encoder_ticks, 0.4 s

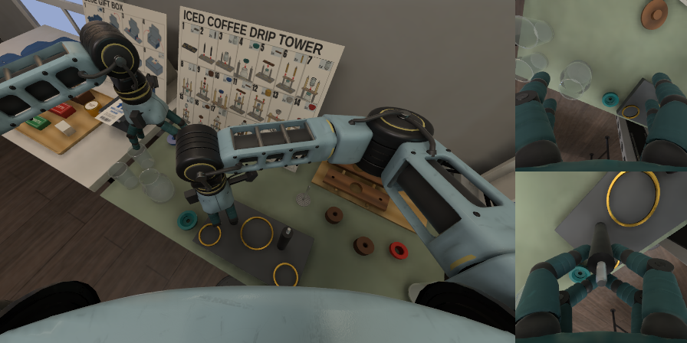R joints 77 2 -89 104 -102 94 80, 302 88 874, -1 -1 -100, -93 -38 1, 18, tips 18 -17 130, 19 17 131, -19 6 126, -19 -4 126. L joints 87 57 -83 107 -90 95 -41, 463 242 941, 0 0 -100, 0 -100 0, 112, tips 19 66 131, 19 -66 131, -19 -66 131, -19 66 131. Torso joints 651. Base. Head 0 58. Camera 122 3 1337, 53 0 -85, 0 -100 0
2925,2066,1040,3235,887,3121,2957,18,18,-17,130,19,17,131,-19,6,126,-19,-4,126,3043,2699,1104,3262,1024,3131,1586,112,19,66,131,19,-66,131,-19,-66,131,-19,66,131,651,0,0,2048,2049,2708

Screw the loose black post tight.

2883,2077,1080,3211,846,3158,3648,3,18,10,116,19,-23,105,-19,-20,109,-19,21,108,3043,2699,1104,3263,1024,3131,1587,112,19,66,131,19,-66,131,-19,-66,131,-19,66,131,652,0,0,2048,2047,2706
